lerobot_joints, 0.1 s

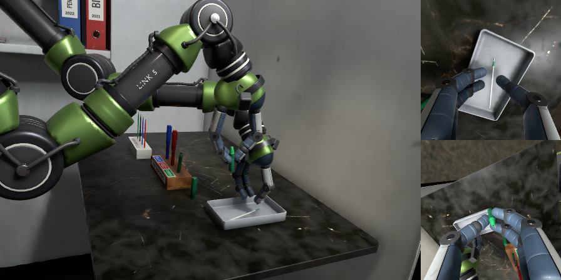R joints -10 21 113 -14 -95 -165, 592 -162 960, 0 0 -100, -98 20 0, 0, tips 0 -9 146, 12 10 147, -12 5 145. L joints -19 40 53 30 -64 124, 709 -45 811, 8 2 -100, 38 -93 1, 16, tips 0 17 146, 12 -15 147, -12 -17 147. Torso joints 570. Base. Camera 347 -709 1161, 33 90 -29, 95 -31 9
{"right_j1.pos": -9.6, "right_j2.pos": 21.0, "right_j3.pos": 112.6, "right_j4.pos": -13.5, "right_j5.pos": -95.1, "right_j6.pos": -164.6, "right_grip.pos": 0, "right_thumb_x.pos": 0.0, "right_thumb_y.pos": -9.1, "right_thumb_z.pos": 145.7, "right_index_x.pos": 11.5, "right_index_y.pos": 10.1, "right_index_z.pos": 146.9, "right_middle_x.pos": -11.5, "right_middle_y.pos": 5.1, "right_middle_z.pos": 145.4, "left_j1.pos": -19.4, "left_j2.pos": 40.5, "left_j3.pos": 53.0, "left_j4.pos": 29.5, "left_j5.pos": -64.2, "left_j6.pos": 123.9, "left_grip.pos": 12, "left_thumb_x.pos": 0.0, "left_thumb_y.pos": 16.9, "left_thumb_z.pos": 146.0, "left_index_x.pos": 11.5, "left_index_y.pos": -15.2, "left_index_z.pos": 146.8, "left_middle_x.pos": -11.5, "left_middle_y.pos": -16.6, "left_middle_z.pos": 146.5, "t1.pos": 570.3, "forward.pos": 0.0, "left.pos": 0.0, "turn_left.pos": 0.0}

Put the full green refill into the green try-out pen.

{"right_j1.pos": -9.6, "right_j2.pos": 21.0, "right_j3.pos": 112.6, "right_j4.pos": -13.6, "right_j5.pos": -95.1, "right_j6.pos": -164.6, "right_grip.pos": 0, "right_thumb_x.pos": 0.0, "right_thumb_y.pos": -5.7, "right_thumb_z.pos": 143.7, "right_index_x.pos": 11.5, "right_index_y.pos": 4.6, "right_index_z.pos": 144.5, "right_middle_x.pos": -11.5, "right_middle_y.pos": 5.4, "right_middle_z.pos": 145.5, "left_j1.pos": -16.6, "left_j2.pos": 27.5, "left_j3.pos": 79.0, "left_j4.pos": 31.1, "left_j5.pos": -72.7, "left_j6.pos": 123.8, "left_grip.pos": 11, "left_thumb_x.pos": 0.0, "left_thumb_y.pos": 16.2, "left_thumb_z.pos": 146.1, "left_index_x.pos": 11.5, "left_index_y.pos": -15.1, "left_index_z.pos": 147.0, "left_middle_x.pos": -11.5, "left_middle_y.pos": -15.0, "left_middle_z.pos": 146.9, "t1.pos": 570.2, "forward.pos": 0.0, "left.pos": -0.2, "turn_left.pos": 0.0}
